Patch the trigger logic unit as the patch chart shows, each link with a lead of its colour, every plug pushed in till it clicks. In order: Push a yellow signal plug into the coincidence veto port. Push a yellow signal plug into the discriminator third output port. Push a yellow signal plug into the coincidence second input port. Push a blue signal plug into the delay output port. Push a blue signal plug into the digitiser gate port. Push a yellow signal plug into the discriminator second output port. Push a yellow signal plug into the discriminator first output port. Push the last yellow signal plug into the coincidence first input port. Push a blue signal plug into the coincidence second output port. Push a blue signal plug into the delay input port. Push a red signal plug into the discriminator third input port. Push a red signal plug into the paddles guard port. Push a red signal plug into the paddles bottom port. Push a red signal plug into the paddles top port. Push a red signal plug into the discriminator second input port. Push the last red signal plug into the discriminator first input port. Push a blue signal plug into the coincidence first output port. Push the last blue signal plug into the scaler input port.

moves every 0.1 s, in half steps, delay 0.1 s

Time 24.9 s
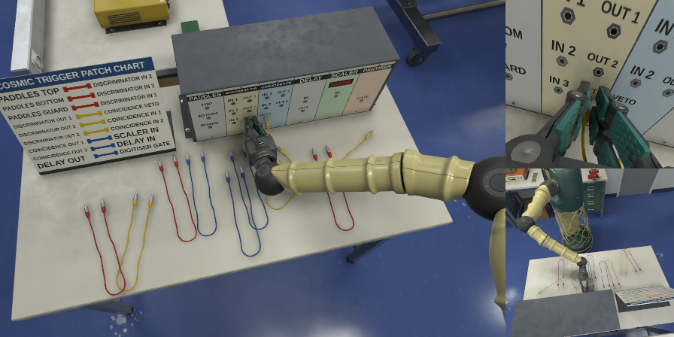C562 R504719402478535591597500524010e612634317

R497498518
R497498514
hold
R499498505
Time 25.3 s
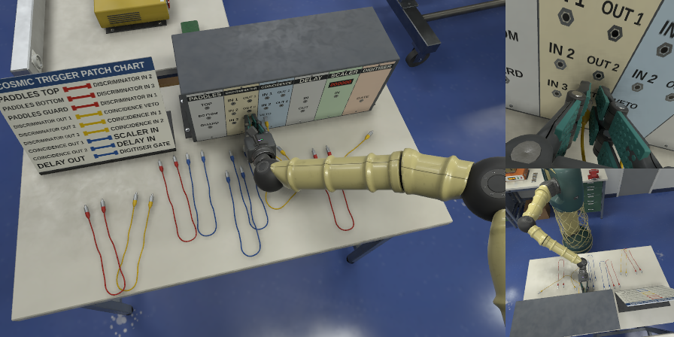C562 R503719404478536591597500524010e611634317

R502498499
R501500497
hold
R501498497
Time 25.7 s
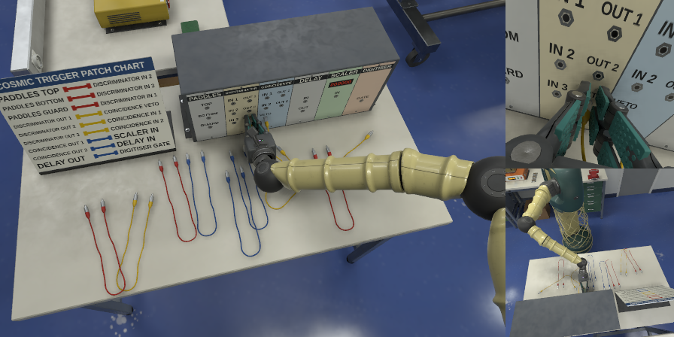C562 R503719404478534591597500524010e612634318

hold
hold
hold
R501498497500500500515
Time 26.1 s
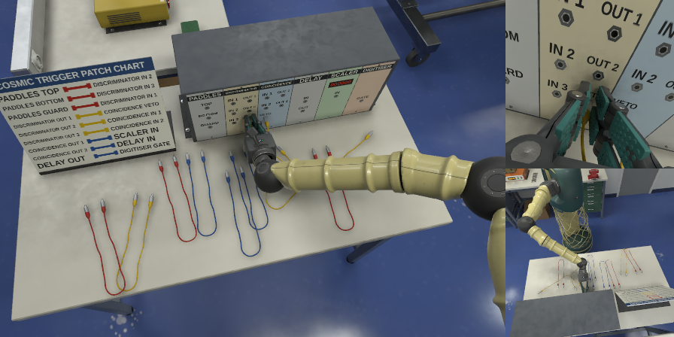C562 R503719404477534591597500524010e612634318

hold
hold
hold
hold
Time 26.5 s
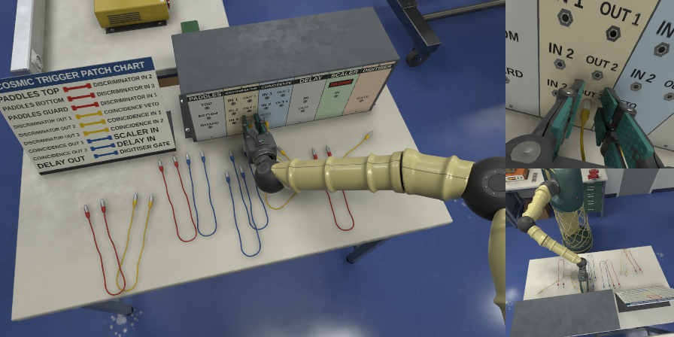C562 R504719404477534591597500524026e612634318

R500488493
R502476485e503480498
R517466469502506499500
R532464456500514500514
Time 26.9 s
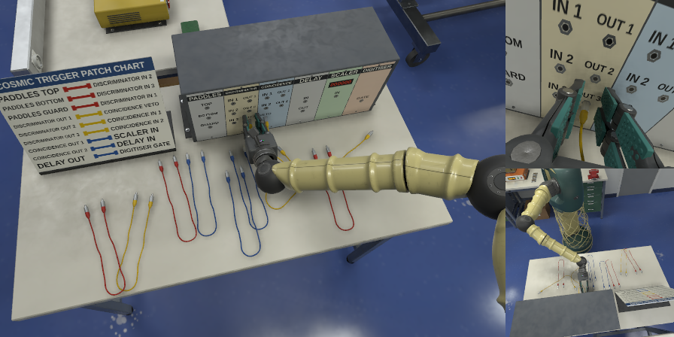C562 R505715400479534592597500522026e614630317

R558474456500524500500
R581488468500532500500
R597504491500538500500
R605512512499540498500
